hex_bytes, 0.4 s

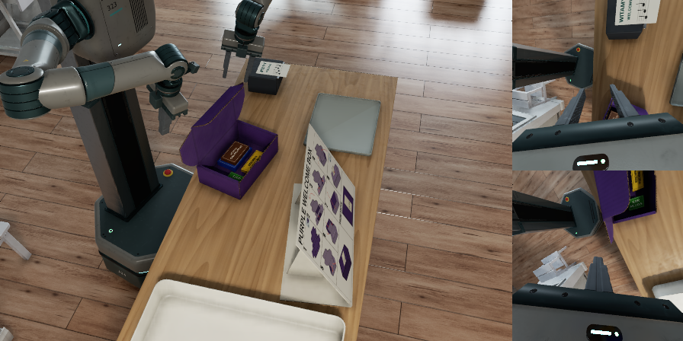R -303 1060 1149, -23 97 12, 58 24 -78, 0. L -116 1145 1493, -23 97 12, 97 24 -7, 60. Base. Camera 1345, -3 73 68, 100 4 0

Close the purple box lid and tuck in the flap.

7FF7EC7F5800800800FEC8187EE7F5800800800883800800800
